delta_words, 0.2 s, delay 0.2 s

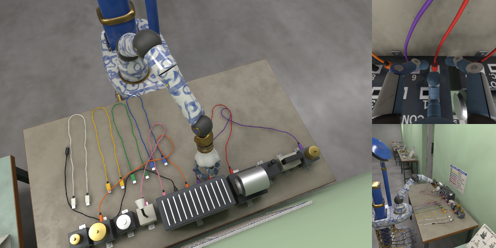R 120 1036 222, 18 83 -52, 96 -27 -10, 35, tips 0 -21 142, 30 17 146, 18 -10 95. Base. Camera 1086, 2 92 40, 100 -2 0

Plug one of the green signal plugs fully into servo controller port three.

R left 2 up 13 away 8 close 1t500501499i499500500m500500500 B500500500
